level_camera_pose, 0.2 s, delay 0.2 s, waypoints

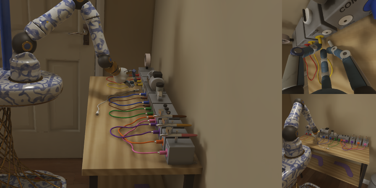R -13 614 1776, 56 65 51, -50 76 -42, 19, tips 0 -32 146, 4 -2 145, -5 -14 142. Base. Camera 660, 2 35 94, 100 -6 0
R497653694556565551450576458019t500500500i500500500m500500500 B500500500

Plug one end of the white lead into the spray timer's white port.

R496653695566562543447578468019i499498500m501499499 B501500500
